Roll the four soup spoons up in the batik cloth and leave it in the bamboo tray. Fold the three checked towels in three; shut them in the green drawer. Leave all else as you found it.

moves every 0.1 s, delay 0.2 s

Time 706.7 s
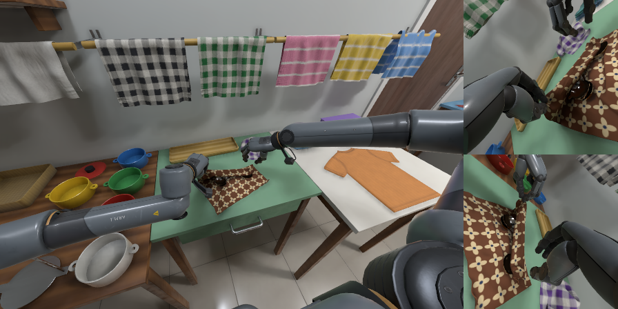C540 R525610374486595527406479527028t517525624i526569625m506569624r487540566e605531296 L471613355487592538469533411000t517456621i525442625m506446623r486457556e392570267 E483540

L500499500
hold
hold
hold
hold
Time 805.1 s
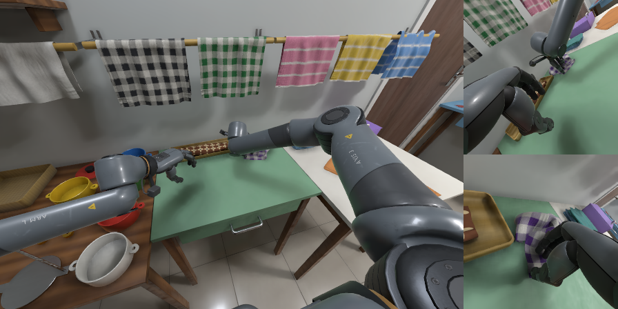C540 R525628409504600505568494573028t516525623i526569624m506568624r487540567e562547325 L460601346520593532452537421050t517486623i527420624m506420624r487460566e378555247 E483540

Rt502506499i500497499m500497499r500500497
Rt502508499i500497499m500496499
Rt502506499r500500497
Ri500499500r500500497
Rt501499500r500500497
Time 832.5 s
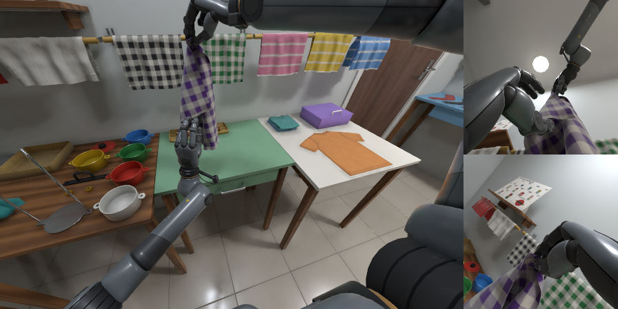C540 R478507384441571539441429539000t517542621i524556624m506554623r486543557e584502296 L471565361512442581508582557054t516488623i527418624m506418624r487460566e429614257 E483540

L503495511t501495500i500502500m500502500
L502494510t500499500
L502494510t500497500i500502500
L502494511t500501500i500500501m500500501
L502493510m500501500
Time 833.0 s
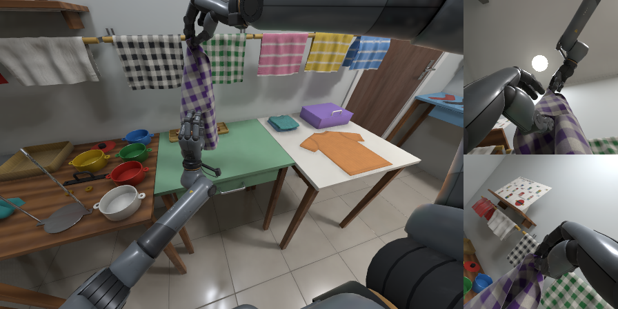C540 R478507384441571539441429539000t517542621i524556624m506554623r486543557e584502296 L473562367512442581509582557049t517486623i527420624m506420624r487460566e432611263 E483540

L502492510t500501500m500501500
L502492510t500499500i500501499
L502492509t500499500
L502493508t500495500i500502500m500502500
L502493507t500499500i500500501m500501500
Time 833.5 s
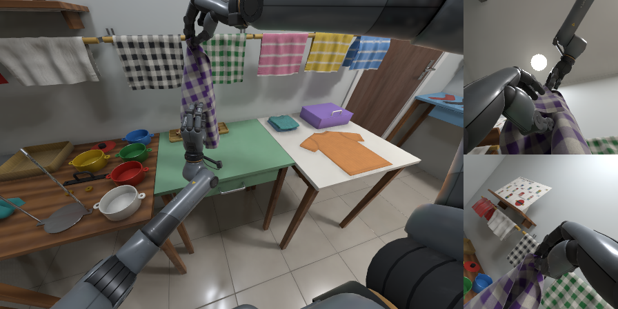C540 R478507384441571539441429539000t517542621i524556624m506554623r486543557e584502296 L474558373512442581508582557049t517486623i526421625m506421625r487460566e434607268 E483540

L501494505i500501500
L500496503
L500498501
hold
hold
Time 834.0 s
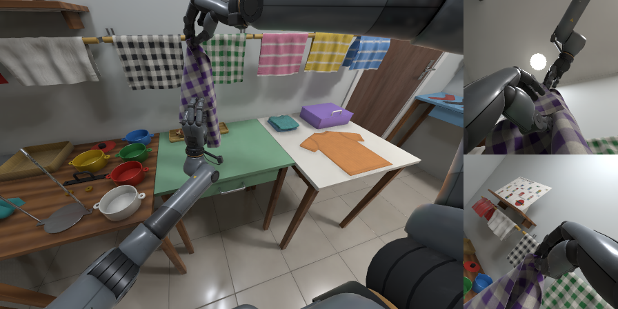C540 R478507384441571539441429539000t517542621i524556624m506554623r486543557e584502296 L474555376512443581508582557046t517484623i526422625m506422625r487460566e436605271 E483540

L500500500
hold
hold
hold
hold
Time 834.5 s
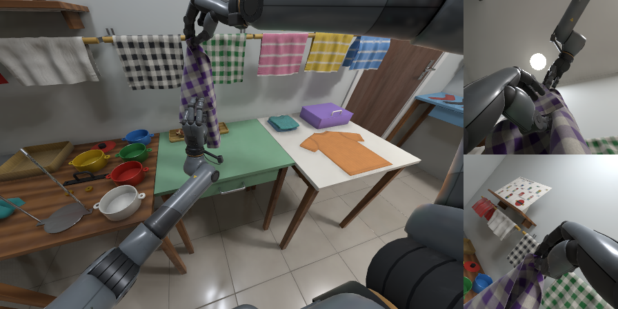C540 R478507384441571539441429539000t517542621i524556624m506554623r486543557e584502296 L475555376512443581508582557046t517484623i526422625m506422625r487460566e436605271 E483540

hold
hold
hold
hold
Lt500499500i500501500m500502500
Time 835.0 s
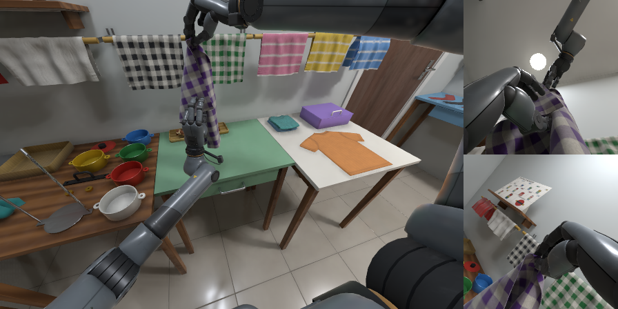C540 R478507384441571539441429539000t517542621i524556624m506554623r486543557e584502296 L475555376512443581508582557046t517484623i526422625m506422625r487460566e436605271 E483540

Lt500497500
Lt501487499i500506500m500506499r500500498
Lt502478496i499511499m500510498r500500497
Lt502477495i499513498m500511497r500500497
Li499510498m500510498r500500497
L501500500t500497500m500505500r500500497
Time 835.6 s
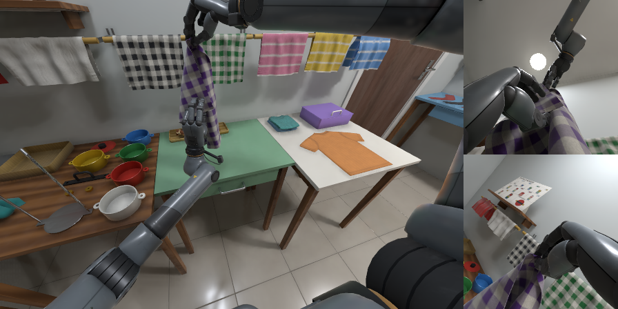C540 R478507384441571539441429539000t517542621i524556624m506554623r486543557e584502296 L475555376512443581508582557027t518472622i526428624m506429624r487460565e436605271 E483540

Lt499504502i500501500m500501501r500500497
L501499499t499507503i500499501r500500497
L501499499m500500501
Lt499504501i500499501m500499501r500499500
Lt499506502i500498501m500498502r500500508
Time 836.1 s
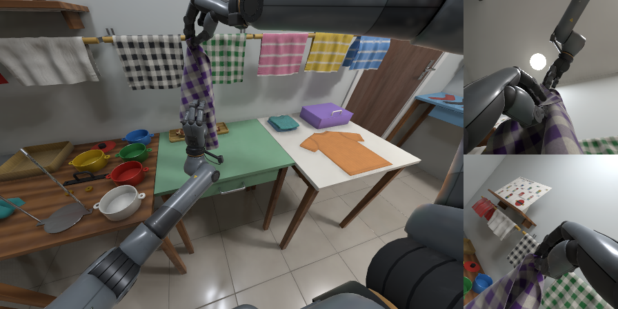C540 R478507384441571539441429539000t517542621i524556624m506554623r486543557e584502296 L475555376512443581508582557009t518463621i525437623m506437623r487460560e436605271 E483540

L501500500t499502501i500498501m500499501
Lt500496500i500501500m500502500r500500504
Lt501490497i500504499m500504498r500500497
Lt501491498m500504499r500500497
Lt501487496i499506498m500506498r500500497
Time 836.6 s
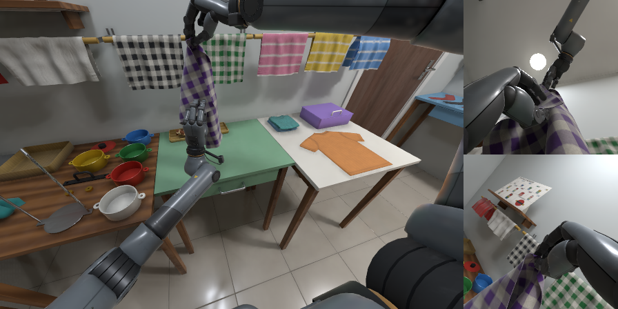C540 R478507384441571539441429539000t517542621i524556624m506554623r486543557e584502296 L475555376512443581508582557015t517467623i525435624m506436624r487460566e436605271 E483540

L501499499t502485494i499508497m500508497r500500497
Lt502486494i499508498m500508497
Lt502486494i499509498r500500497
L500500500m500507497
Lt502485493i499510496m500508497r500499498
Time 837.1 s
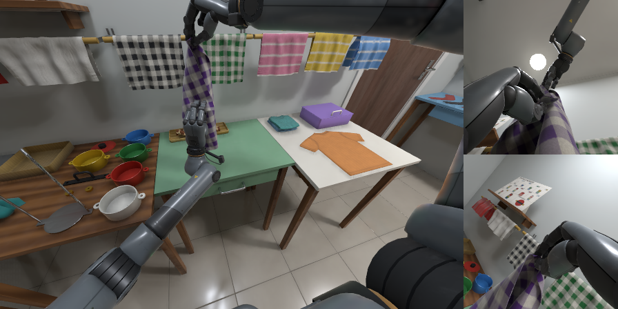C540 R478507384441571539441429539000t517542621i524556624m506554623r486543557e584502296 L476555376512443581508582557000t518456620i525440623m506442622r487460561e436605271 E483540

Lt502484493i499511496r500499498
hold
Lr500499499
Lm500508496
Lr500499499
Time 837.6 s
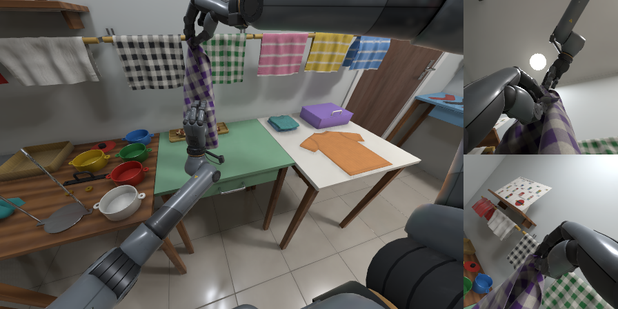C540 R478507384441571539441429539000t517542621i524556624m506554623r486543557e584502296 L476555376512443581508582557000t518456621i525440624m506444623r487459558e436605271 E483540

Lr500499499
hold
hold
hold
hold
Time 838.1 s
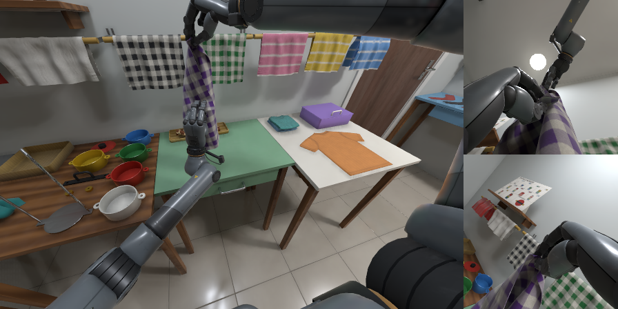C540 R478507384441571539441429539000t517542621i524556624m506554623r486543557e584502296 L476555376512443581508582557000t518456621i525440624m506444623r486457556e436605271 E483540

hold
hold
hold
hold
hold
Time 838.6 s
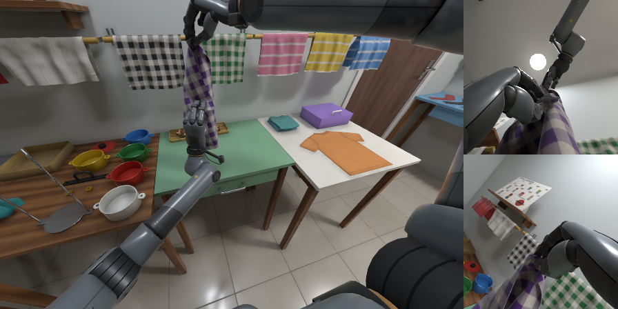C540 R478507384441571539441429539000t517542621i524556624m506554623r486543557e584502296 L476555376512443581508582557000t518456621i525440624m506444623r486457556e436605271 E483540

hold
hold
hold
hold
hold
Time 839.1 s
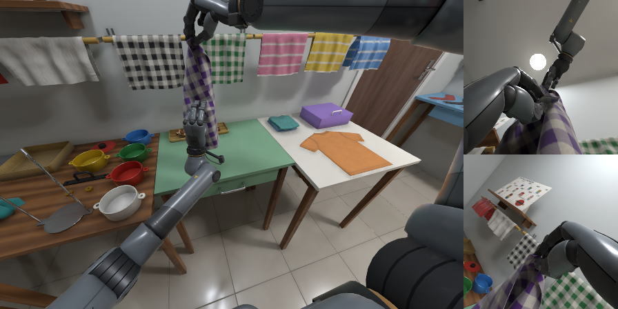C540 R478507384441571539441429539000t517542621i524556624m506554623r486543557e584502296 L476555376512443581508582557000t518456621i525440624m506444623r486457556e436605271 E483540

hold
hold
R501500501 L498499496498501501500e490502496
R503501502 L496497492495502501500e482506490
R504501503 L494496488493504501500
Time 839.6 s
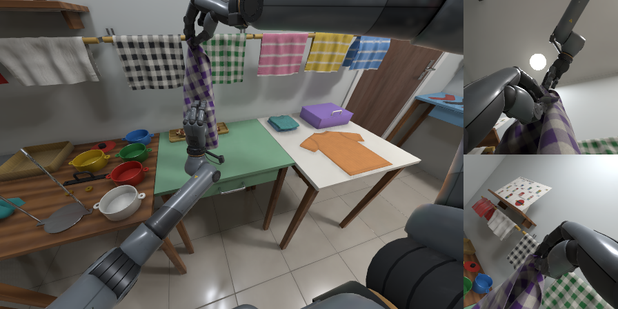C540 R478507384441571539441429539000t517542621i524556624m506554623r486543557e584502296 L476555376512443581508582557000t518456621i525440624m506444623r486457556e436605271 E483540

R505502504 L493494485491506502500
R506502505 L492493485490506503500
R506503505 L491493487490506503500
R506503506 L491493490491506502500
R506503506 L491493492491506502500
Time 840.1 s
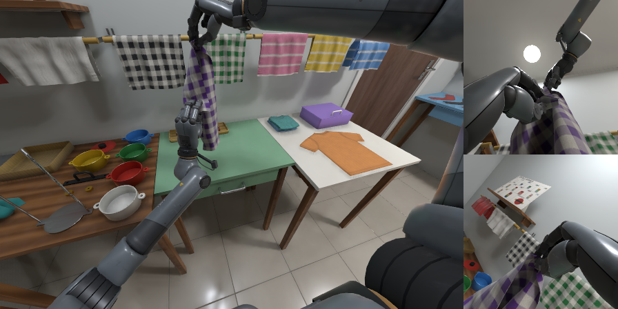C540 R480508386441571539440430539000t517542621i524556624m506554623r486543557e585504298 L473553370520455587510589544000t518456621i525440624m506444623r486457556e426610262 E483540

R506504506 L491493494490506503500
R506504505 L490493496490505504500
R507504505 L489492497490505504500
R507504505 L489492499490505504500
R507505506 L490493500490504504500
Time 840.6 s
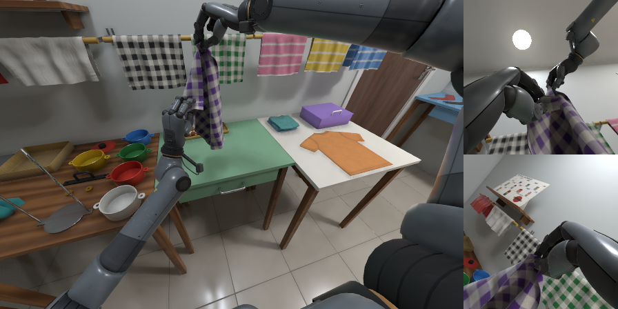C540 R483510390441571539440430539000t517542621i524556624m506554623r486543557e587508300 L468550366532473591508596525000t518456621i525440624m506444623r486457556e419613253 E483540

R507506506 L490492501490504505500t502483493
R507506506 L489492503490505505500
R507506506 L489492504490505504500i499512496
R506505505 L490492505491504504500t502483492
R505505504 L490493505492503504500m500508496
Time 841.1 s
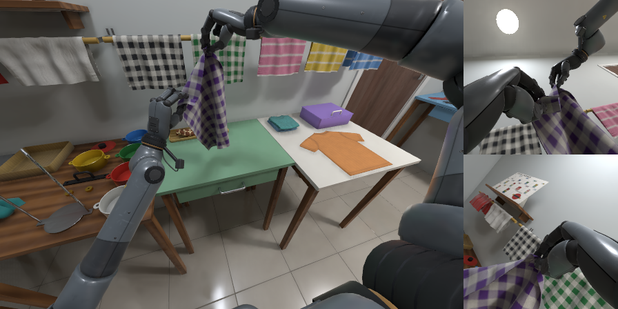C540 R487513393441571539440430539000t517542621i524556624m506554623r486543557e588511301 L463546367542494591502600506000t518456621i525440624m506444623r486457556e419614251 E483540

R504504503 L492495505494503503500e508499507
R503502502 L495497504496502501500e506499506
R502501501 L497498502e502499503
L499499500499500500500e501500501
R500500500
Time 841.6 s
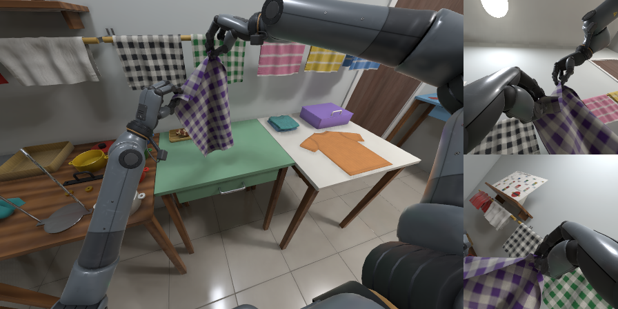C540 R490515395441571539440430539000t517542621i524556624m506554623r486543557e589514302 L459544369547508588496600493000t518456621i525440624m506444623r486457556e423614255 E483540

Li499513496
L500500500
Lm500509496
Lt502482492i499513495
hold
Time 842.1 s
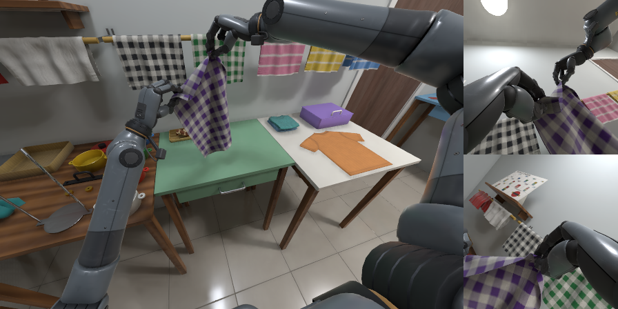C540 R490516395442571539440430539000t517542621i524556624m506554623r486543557e590514302 L459544370547509588496600492000t518456621i525440625m506444623r486457556e423614255 E483540

hold
Lm500509496
hold
hold
Lt502481491
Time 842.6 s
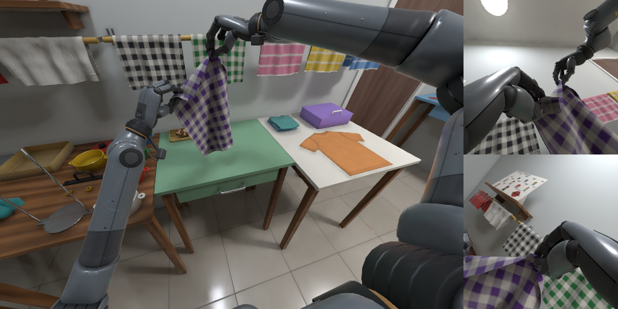C540 R490516395442571539440430539000t517542621i524556624m506554623r486543557e590514302 L459544370547508588496600492000t518456621i525440625m506444623r486457556e423614255 E483540

Li499514495
hold
hold
hold
hold
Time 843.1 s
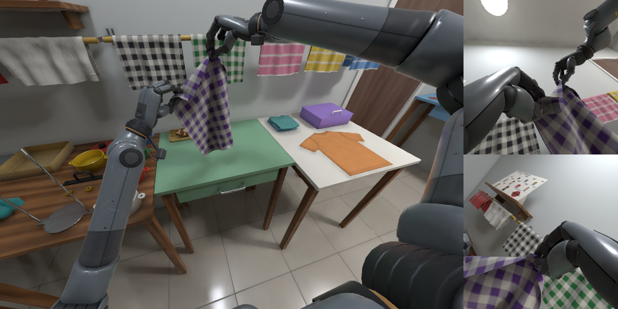C540 R490516395442571539440430539000t517542621i524556624m506554623r486543557e589514302 L459544370547508588496600492000t518456621i525440625m506445623r486457556e423614255 E483540

hold
hold
hold
hold
hold
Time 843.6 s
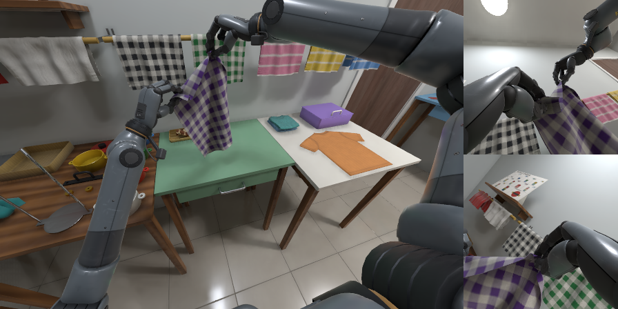C540 R490516395442571539440430539000t517542621i524556624m506554623r486543557e589514302 L459544370547508588496600492000t518456621i525440625m506445623r486457556e423614255 E483540

hold
hold
hold
hold
hold
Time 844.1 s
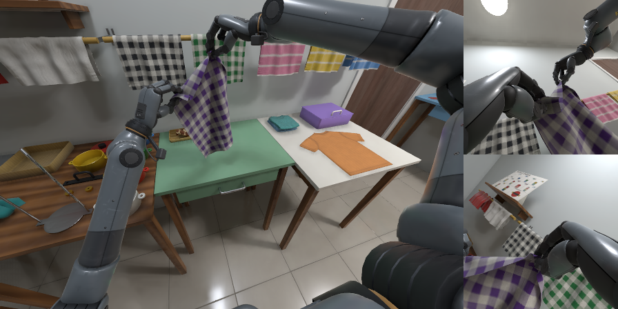C540 R490516395442571539440430539000t517542621i524556624m506554623r486543557e589514302 L459544370547508588496600492000t518456621i525440625m506445623r486457556e423614255 E483540

hold
hold
hold
hold
hold
